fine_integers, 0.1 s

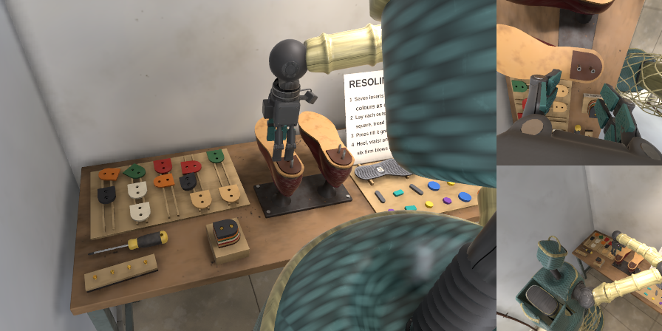R 617 -182 239, 0 0 -100, -96 29 0, 70. Base. Camera 2 204 822, 66 -32 -67, -41 -91 3
61653,-18239,23950,18757,-25150,-3,7030,0,0,0

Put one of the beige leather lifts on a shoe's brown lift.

63283,-15154,23924,16842,-26472,-15,7033,17,2,-1
